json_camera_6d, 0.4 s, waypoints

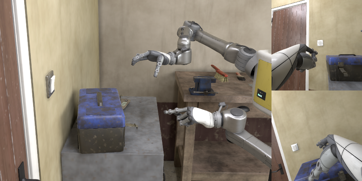R 45 -109 1549, -53 63 -56, -82 -54 18, 104, tips 9 -10 133, 25 112 135, 7 113 135, -11 113 131. L 164 126 1345, -76 37 53, 65 47 60, 0, tips 27 -85 102, 30 -114 134, 5 -44 71, -11 -40 64. Camera 724, 2 -95 -32
{"right": {"position": [0.045, -0.109, 1.549], "rotation": [0.189, -0.560, -0.806, -0.824, -0.538, 0.180], "gripper": 0.104, "thumb": [0.009, -0.010, 0.133], "index": [0.025, 0.112, 0.135], "middle": [0.007, 0.113, 0.135], "ring": [-0.011, 0.113, 0.131]}, "left": {"position": [0.164, 0.126, 1.345], "rotation": [0.028, -0.799, 0.601, 0.651, 0.471, 0.595], "gripper": 0.000, "thumb": [0.027, -0.085, 0.102], "index": [0.030, -0.114, 0.134], "middle": [0.005, -0.044, 0.071], "ring": [-0.011, -0.040, 0.064]}}

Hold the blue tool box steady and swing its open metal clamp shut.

{"right": {"position": [0.001, -0.035, 1.530], "rotation": [0.494, -0.257, -0.830, -0.741, -0.624, -0.248], "gripper": 0.104, "thumb": [0.009, -0.010, 0.133], "index": [0.025, 0.112, 0.135], "middle": [0.007, 0.113, 0.135], "ring": [-0.011, 0.113, 0.131]}, "left": {"position": [0.130, 0.178, 1.427], "rotation": [0.077, -0.607, 0.791, 0.640, 0.638, 0.427], "gripper": 0.000, "thumb": [0.027, -0.086, 0.102], "index": [0.031, -0.118, 0.132], "middle": [0.006, -0.044, 0.070], "ring": [-0.011, -0.041, 0.063]}}
